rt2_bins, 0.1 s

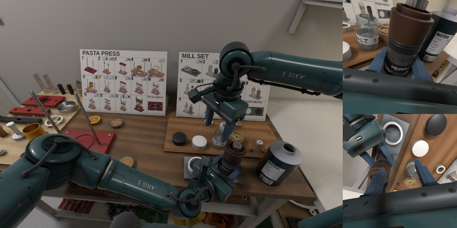R 387 -235 166, 0 0 -100, 97 23 -1, 63. L 329 -276 55, 42 -89 -18, -90 -43 0, 51. Base. Camera 112 -22 493, 74 -20 -64, -26 -97 0

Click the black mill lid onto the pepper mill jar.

0 141 137 118 128 128 138 96 128 128 128 128 128 128 160 128 128 128
